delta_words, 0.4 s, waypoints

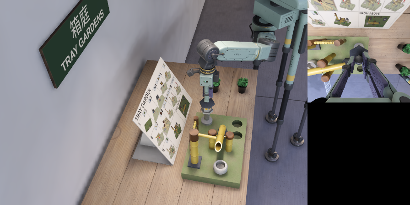R 136 1035 1086, 0 100 0, 26 0 96, 20. Base. Camera 2091, -7 69 72, 100 10 0

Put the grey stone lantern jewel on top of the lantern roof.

R down 1 tipaway 0 open 14
